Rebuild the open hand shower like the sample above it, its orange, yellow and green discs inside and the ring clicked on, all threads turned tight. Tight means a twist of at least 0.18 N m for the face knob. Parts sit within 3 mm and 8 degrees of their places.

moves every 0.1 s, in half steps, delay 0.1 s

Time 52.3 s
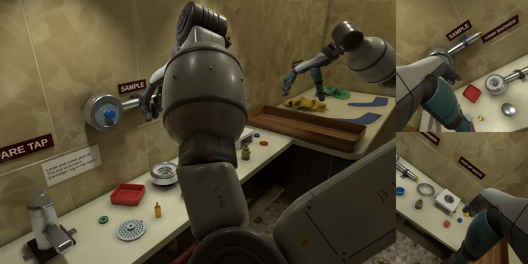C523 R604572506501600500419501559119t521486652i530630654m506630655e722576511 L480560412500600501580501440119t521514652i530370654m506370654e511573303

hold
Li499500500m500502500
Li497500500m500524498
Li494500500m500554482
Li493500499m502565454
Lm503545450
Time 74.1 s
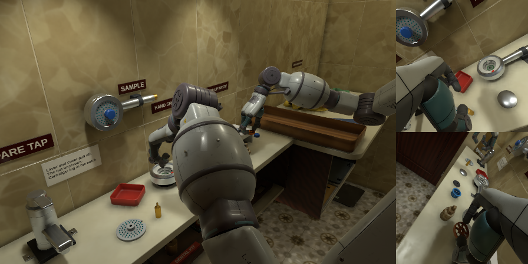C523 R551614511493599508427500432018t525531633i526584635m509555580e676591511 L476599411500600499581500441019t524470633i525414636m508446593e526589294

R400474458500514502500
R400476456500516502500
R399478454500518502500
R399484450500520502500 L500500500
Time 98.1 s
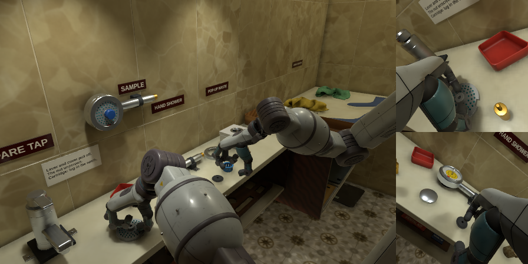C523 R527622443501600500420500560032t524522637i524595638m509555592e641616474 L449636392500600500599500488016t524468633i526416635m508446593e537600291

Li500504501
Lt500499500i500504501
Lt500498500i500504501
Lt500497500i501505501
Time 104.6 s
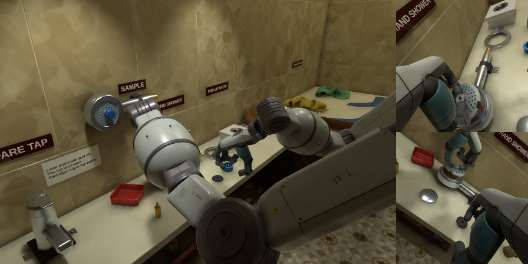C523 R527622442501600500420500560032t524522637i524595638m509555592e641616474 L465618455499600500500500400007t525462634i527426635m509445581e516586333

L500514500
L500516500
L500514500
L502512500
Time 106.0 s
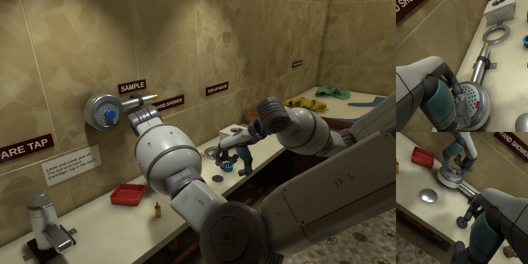C523 R527622442501600500420500560032t524522637i524595638m509555592e641616474 L465624455499600500500500400007t525462634i527426636m509445581e517588333

R495482530t500505497i501495497 Lt500500501i500501500
R492470549t500504497i501495498 Lt500501500i500499500
R491464563t500503499
R487454579e495470546 Lt500501500i500499500
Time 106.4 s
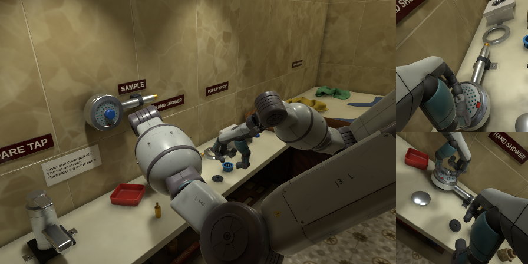C523 R526617450501600500420500560025t524526634i525589635m509555592e641614477 L465624455499600500500500400008t524464634i526425636m509445581e517588333

R486448589500498500500t500498501i500499499 Lt500502500i500498500
R487444595t500501500 Lt500506500i499494499m500500501
R487444597 L500498500t500506499i499490499m500501506
R489446597500498500500 L502486498500498500500t500502500i499493500m500500507
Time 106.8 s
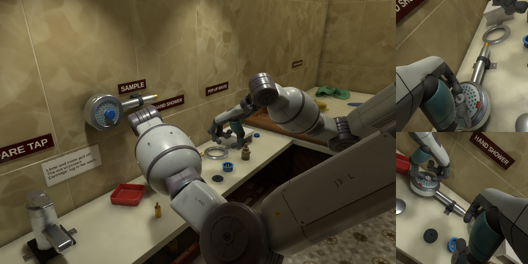C523 R523607468501600500419500559024t524527634i525588635m509555592e640608486 L465624455499600500500500400015t524468634i526420635m509445581e517588333

R491448598i500501501 L509470493500496500500i500498500m500500507
R496452602500498502500e510460550 L526462481500490500500t500498500m500500506
R502458603500498502500 L546464465500486500500i500501500
R512468606 L566468447500480500500m500500503
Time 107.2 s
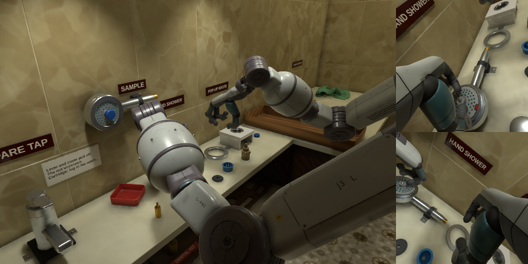C523 R522597488501600500418501558023t524528634i525589635m509555592e640600495 L469618452499600500505500400017t524468634i526416635m509446591e517588330

R520478605500498500500 L578470438500476500500e518510411
R530494604 L582480431498474498500e525510408
R541510601502498500500 L581490427498472498500
R552526594502496500500 L577506422500472498500
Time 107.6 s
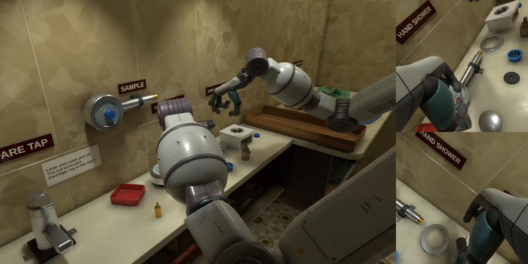C523 R527593510501600500418501557023t524528634i525589635m509555592e647594504 L484613439499600500522500402016t524467634i525416635m509445593e520590313

R560534589 L570520419500472500500
R567540580500498500500 L559530422498476500500
R570544574 L550530431498480500500
R571552569500498500500 L546530447498484498500
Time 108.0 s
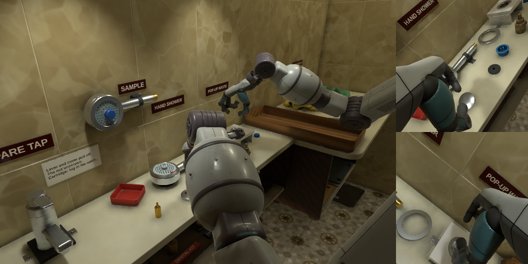C523 R540600527501600500416500555023t524528634i525589635m509555592e663593508 L497617423499600500540500408016t524467634i525416635m509445593e529593293

R573556565 L543524461498488498500
R576558561500498500500 L537518476498492500500
R576558557500498500500e592490503 L530512487500494500500
R572556553500498500500 L517506496
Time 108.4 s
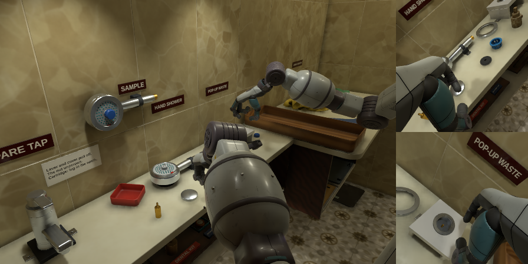C523 R555612540500600500416500554023t524528634i525589635m509555592e682593509 L506621416499600500547500412016t524467634i525416635m509445593e536594283

R567552550 L506502499
R556548541 L500500500498500500500
R544542535 L498502500
R531538524
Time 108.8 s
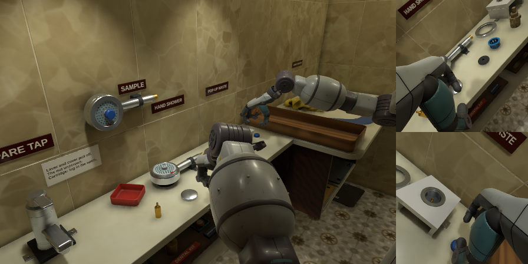C523 R568622549500600500415500553023t524528634i525589635m509555592e698591508 L507621415500600500548500412016t524467634i525416635m509445593e537595282

R520530516
R509520505
hold
hold
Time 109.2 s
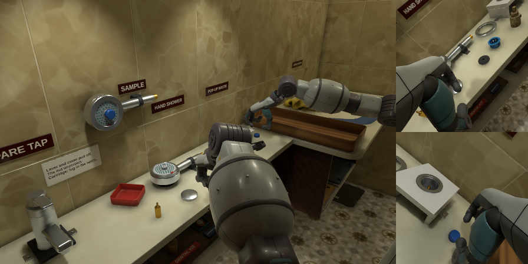C523 R572627552500600500415500553023t524528634i525589635m509555592e702591507 L507621415500600499548500412016t524467634i526416635m509445593e537595282

hold
R500516498
R500534498
R500546500500498500500
R498544502
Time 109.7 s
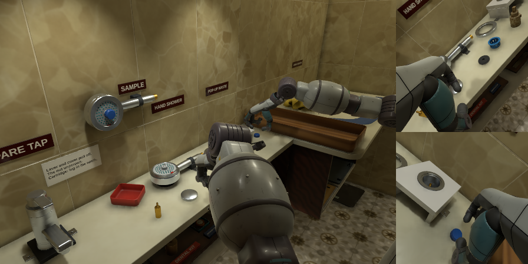C523 R572630552501600500415501553023t524528634i525589635m509555592e703592506 L507622415500600499548500412016t524467634i526416635m509445593e537595282

R500534500
R500526500
R500512500
hold
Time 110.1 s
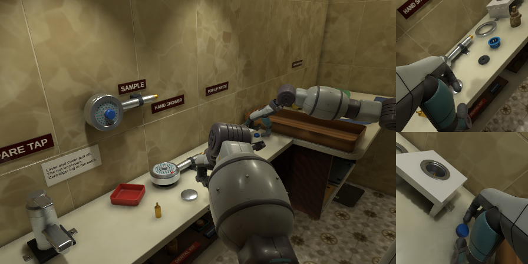C523 R572638552500600500415500552023t524528634i525589635m509555592e703594504 L507622415500600499548500412016t524467634i525416635m509445593e537595282

hold
Rt500503500i500496500
Rt500505500i500495500
Ri500495500
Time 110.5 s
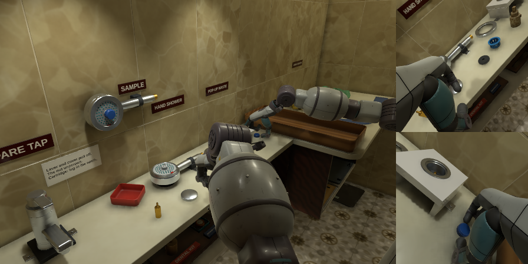C523 R572638552500600500415500552021t524529634i525587635m509555592e703595504 L507622415500600499548500412016t524467634i525416635m509445593e537595282

Ri501495500
Ri501495500
Rt500502500i501495500
Rt500499500i500499500
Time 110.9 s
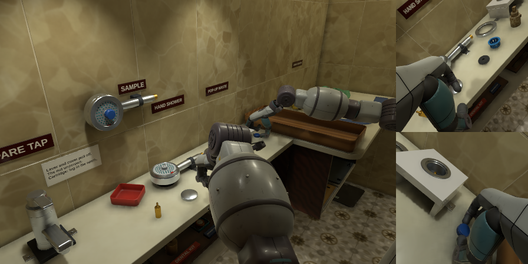C523 R572638552500600500415500552014t524533634i526581635m509555592e703595504 L507622415500600499548500412016t524467634i525416635m509445593e537595282

Rt500501499i500499499
Rt500503498i500497498m500500496
Rt501505498i501495498
Rm500500496
Rt501505498i501494498m500500496
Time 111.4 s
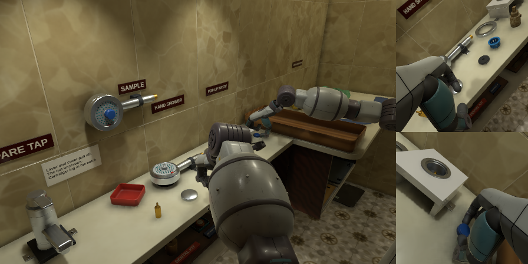C523 R572638552500600500415500552013t524534633i526580635m509555589e703595504 L507622415500600499548500412016t524467634i525416635m509445593e537595282

Ri501494498m500500496
Rm500500496
Rt500505499i501493498m500500496
hold
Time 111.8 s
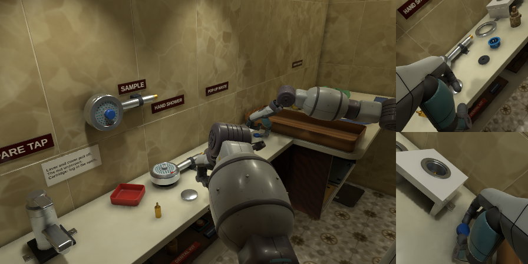C523 R572638552500600500415500552012t525535633i526580635m509555584e703595504 L507621415500600499548500412016t524467634i525416635m509445593e537595282

R500498500m500500496
R500496500
R500494500
R500494500
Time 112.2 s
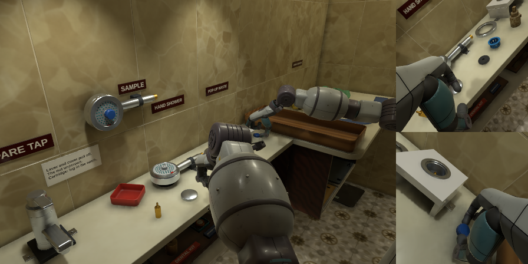C523 R572638552500600500415500552012t525535633i526579635m509555580e703594504 L507622415500600499548500412016t524467634i525416635m509445593e537595282

R500494500
R500492500
R500488500
R500482500
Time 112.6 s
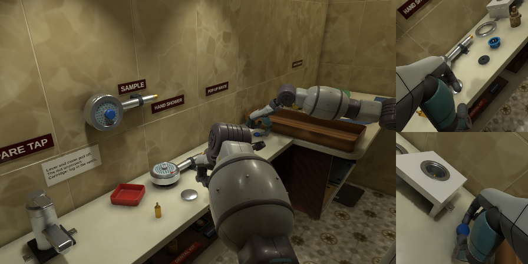C523 R572637552500600500415500552012t525535633i526579635m509555579e703594504 L507622415500600499548500412016t524467634i525416635m509445593e537595282

R498470498
R489456493
R474444483
R461432473
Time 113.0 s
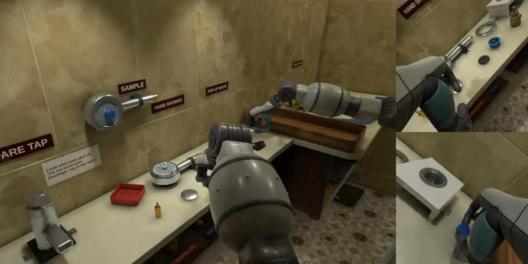C523 R571631551500600500415500552012t525535633i526579635m509555579e702593506 L507621415500600499548500412016t524467634i525416635m509445593e537595282

R450424466
R444416463 L500500500
R440416459
R439416457
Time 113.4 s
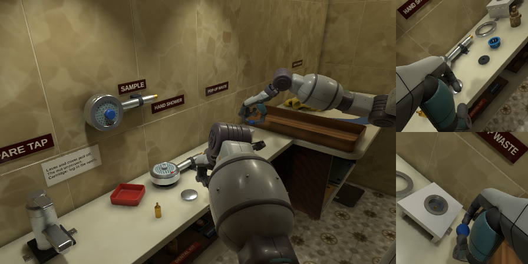C523 R561616545500600500415500552012t525535633i526579635m509555579e692592509 L507622415500600499548500412016t524467634i525416635m509445593e537595283

R433422452
R429432450
R426442443
R423458437
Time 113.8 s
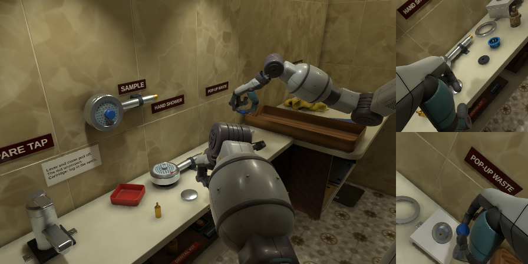C523 R548600536500600500415500552012t525535633i526579635m509555579e675590511 L507621415500600499548500412016t524467634i526416635m509445593e537595283

R417474430
R418490426
R418504422
R423514421
